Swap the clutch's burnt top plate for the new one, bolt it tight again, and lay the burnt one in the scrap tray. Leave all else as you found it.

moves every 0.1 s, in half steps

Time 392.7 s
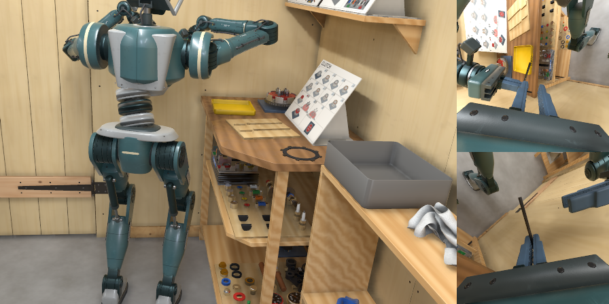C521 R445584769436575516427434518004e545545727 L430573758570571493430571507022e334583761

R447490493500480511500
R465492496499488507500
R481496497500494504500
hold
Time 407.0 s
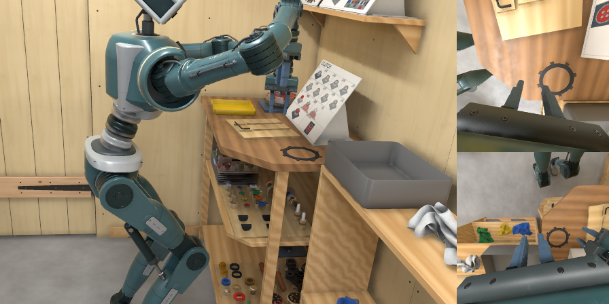C521 R547570579500600500465500594020e523538513 L554606629500600500600500491037e501560682

hold
hold
hold
hold
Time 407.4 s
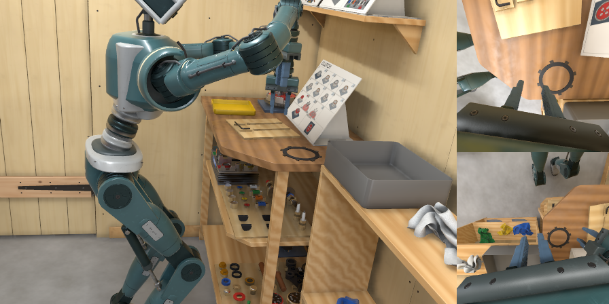C521 R547570579500600500465500594020e523538513 L554605629500600500600500490037e501560682

hold
hold
L502512498500502500500
L506526498500506500500
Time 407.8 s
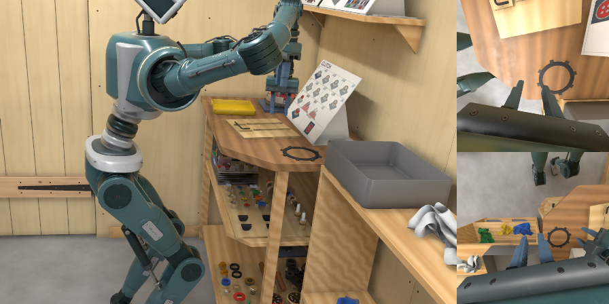C521 R547570579500600500465500594020e523538513 L554607629500600500599500489037e502561682

L510542496500510500500
L514554495500514500500
L518568493500518500500
L520574493500520500500
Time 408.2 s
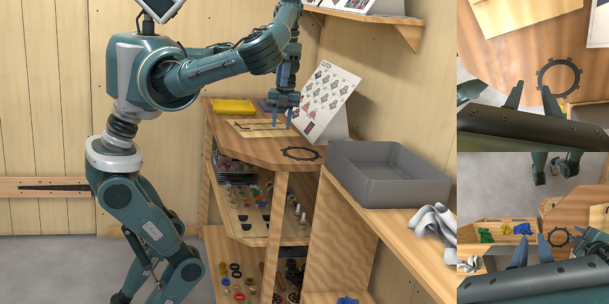C521 R547570579500600500465500594020e523538512 L557620628500600500598500478037e503566679

L516570493500518500500
L514558495500514500500
L510544496500510498500
L508528496500508498500
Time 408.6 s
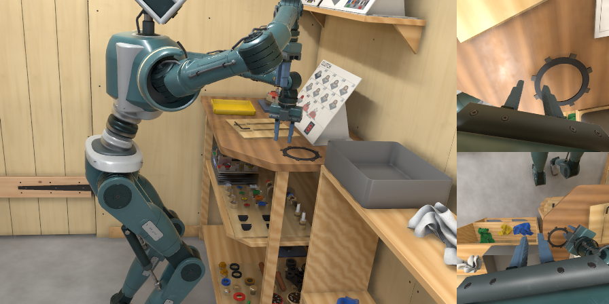C521 R547570579500600500465500594020e523538512 L560631627500600500595500469037e503572675

L504514498
hold
hold
hold
L504510502
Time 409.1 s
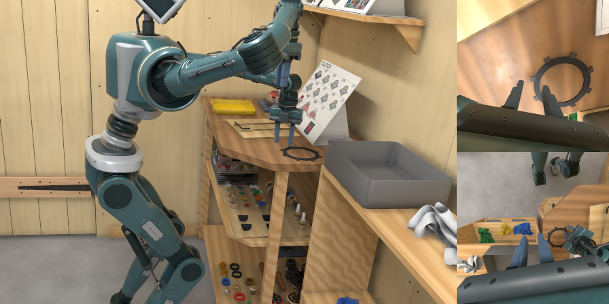C521 R547570579500600500465500594020e523538512 L560632626500600500595500467037e503573675

L506520504500498500500
L508526504
L506526504500498500500
L504524502
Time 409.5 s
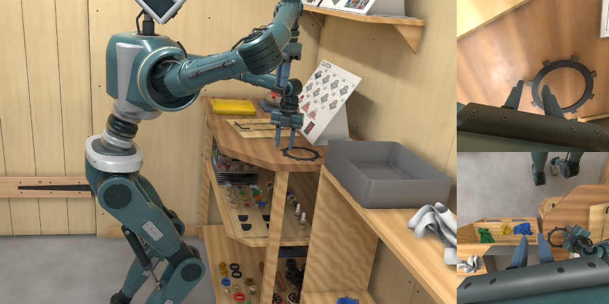C521 R547570579500600500465500594020e523538512 L562637627500600500595500469037e503576674

L502520500
L500512500
hold
hold
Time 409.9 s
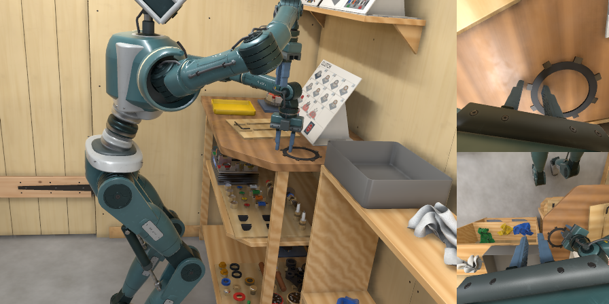C521 R547570579500600500465500594020e523538512 L562639627500600500595500469037e503577673

L500502500500500500463
L500500500
hold
hold
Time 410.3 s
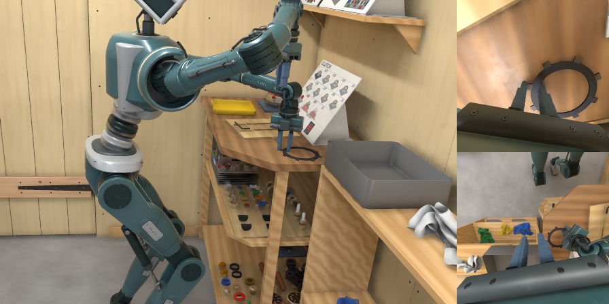C521 R547570579500600500465500594020e523538512 L562639627500600500595500469023e503577673

hold
L500498500
L500486500
L500470502
L493456514
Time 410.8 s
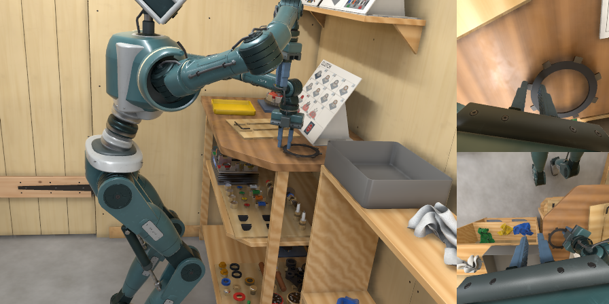C521 R547570579500600500465500594020e523538512 L562635628500600500595500469023e503575674

L487450529
L473464561
L460482590
L451494610
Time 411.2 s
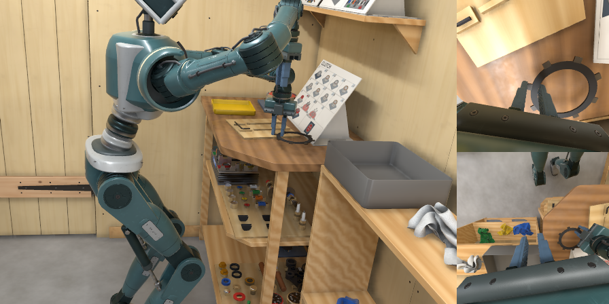C521 R547570579500600500465500594020e523538512 L555629642501600500595499469023e500572689

L446496616500498502500
L444498616
L444498616
L446496618
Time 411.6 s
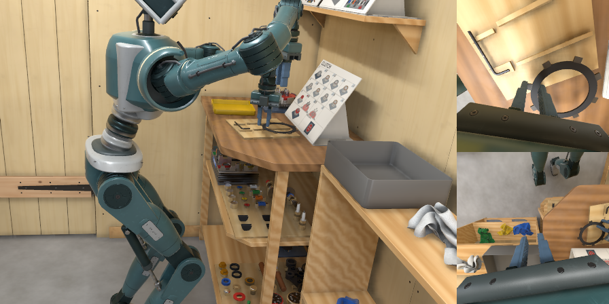C521 R547570579500600500465500594020e523538512 L544628667501600500595499470023e487571712

L446496620
L446496618
L446498618
L446496618
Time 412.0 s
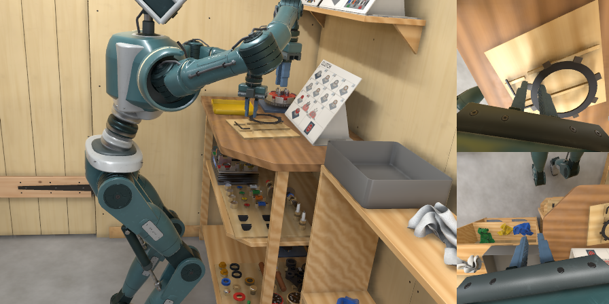C521 R547570579500600500465500594020e523538512 L532627692501600500595499469023e470571728

L446496616
L446496616500498502500
L446496616
L446496616
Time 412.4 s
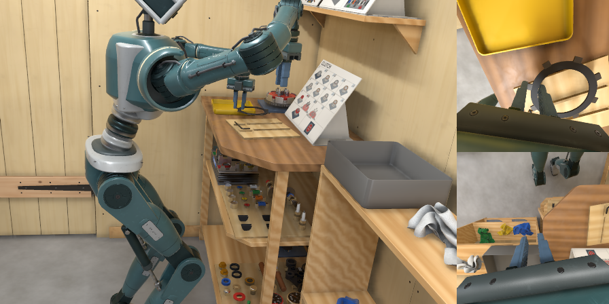C521 R547570579500600500465500594020e523538512 L521626717500600500595500470023e451570737

L446496616500500500500
L448496618
L448496616
L451496608
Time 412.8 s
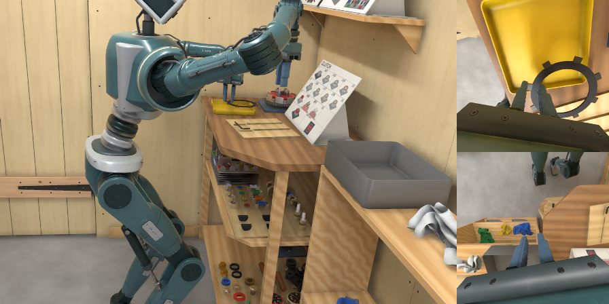C521 R547570579500600500465500594020e523538512 L510625742500600500595500470023e436570741

L453496600
L462498584
L471502567500498500500
L482514539
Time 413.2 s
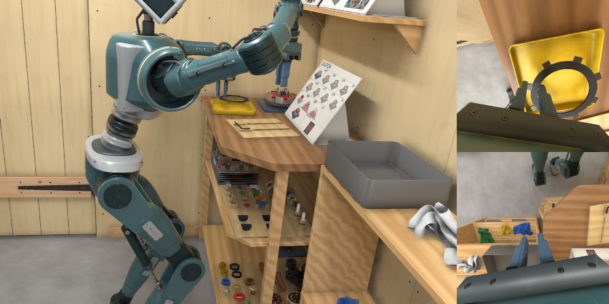C521 R547570579500600500465500594020e523538512 L502625759500600499596500471023e430570741

L493522516
L498516504
hold
hold
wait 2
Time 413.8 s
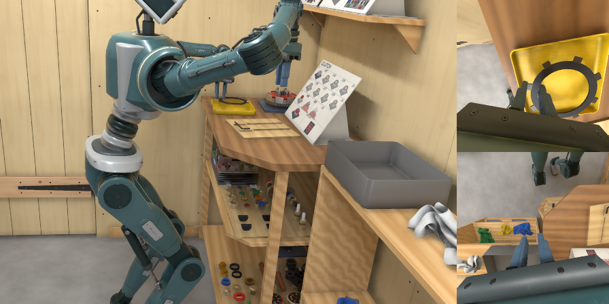C521 R547570579500600500465500594020e523538512 L502628760500600500596500471023e429570741

L508510500e506494500
L512520501
L512524501
L506524500
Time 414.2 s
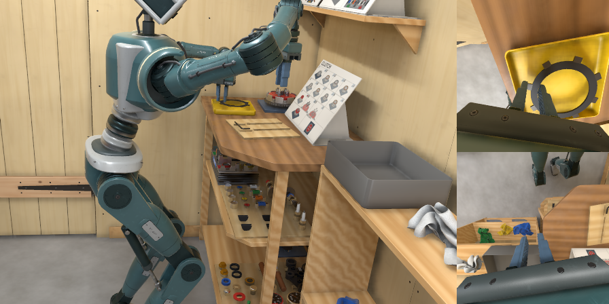C521 R547570579500600500465500594020e523538513 L503632760500600500596500471023e431570741

L502524500
L500524500
L500524500
L500520500
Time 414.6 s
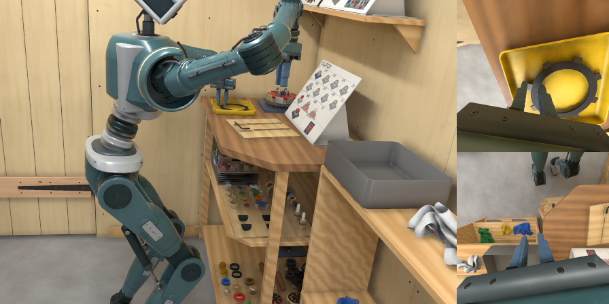C521 R547570579500600500465500594020e523538513 L504637760500600500596500471023e432572741

L500512500
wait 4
L500502500
hold
hold
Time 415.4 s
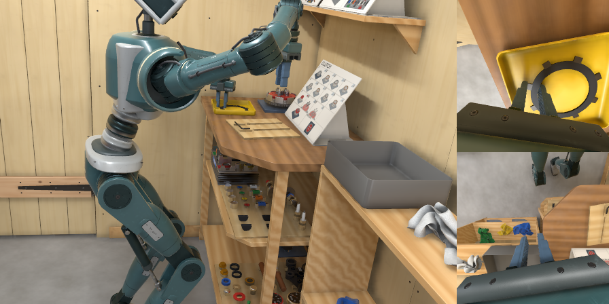C521 R547570579500600500465500594020e523538513 L504638760500600500596500471023e432572741

L500500500500500500510
L500500500500500500506
L500498500
L500494500
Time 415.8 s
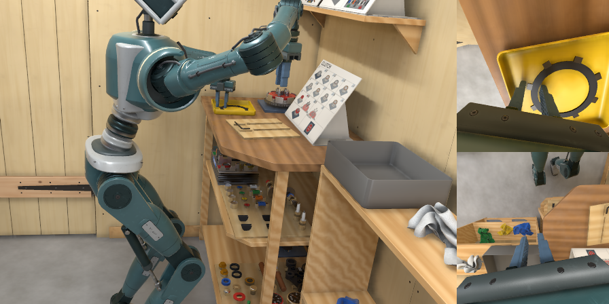C521 R547570579500600500465500594020e523538513 L504638760500600500596500471029e432572741

L500484498
L500472498
L496454496
L493440488
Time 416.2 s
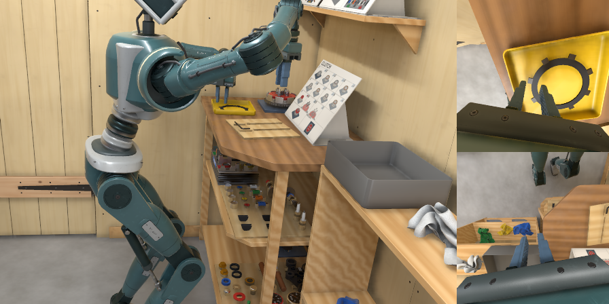C521 R547570579500600500465500594020e523538513 L503630759500600500596500471029e431571741

L484432463
L475432441
L469432432
L469434432
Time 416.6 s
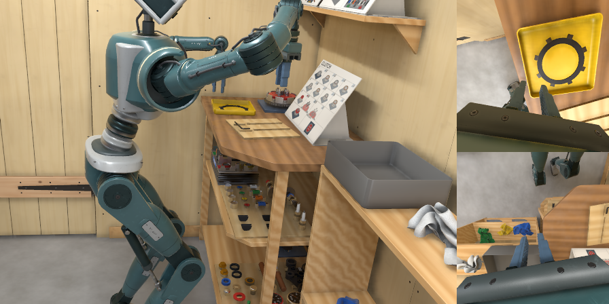C521 R547570579500600500465500594020e523538513 L498616747501600501596500471029e424567742

L473442441
L478454453
L484468465
L489480477
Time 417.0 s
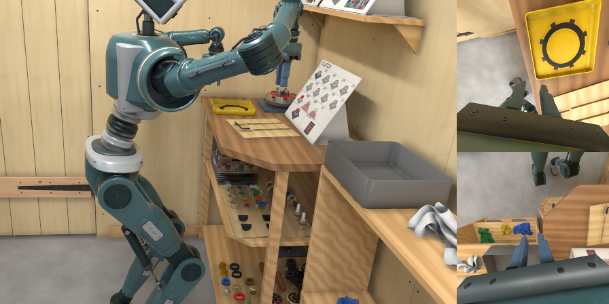C521 R547570579500600500465500594020e523538513 L494607738500600500596500471029e420566741

L497488488
hold
hold
hold
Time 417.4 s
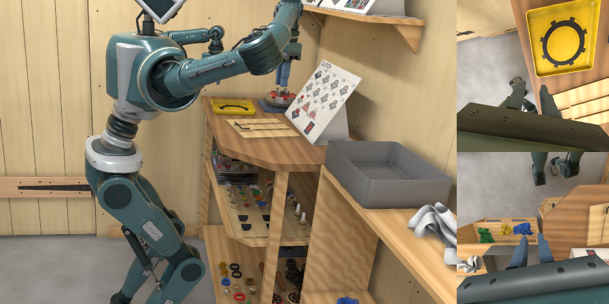C521 R547570579500600500465500594020e523538513 L493606737500600500596500471029e420566741

hold
hold
hold
hold
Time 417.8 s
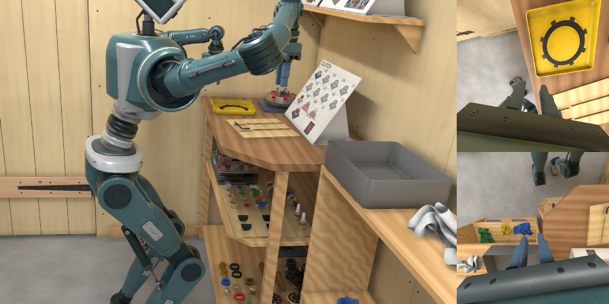C521 R547570579500600500465500594020e523538513 L493606737500600500596500471029e420566741

hold
hold
hold
hold
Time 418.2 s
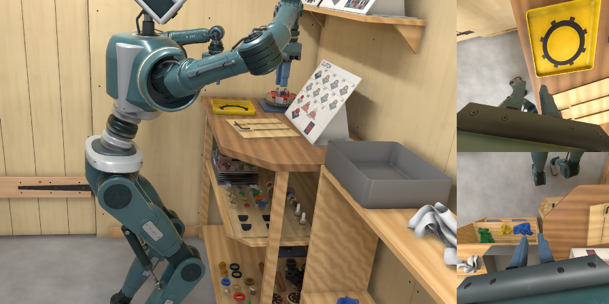C521 R547570579500600500465500594020e523538513 L493606737500600500596500471029e420566741

done
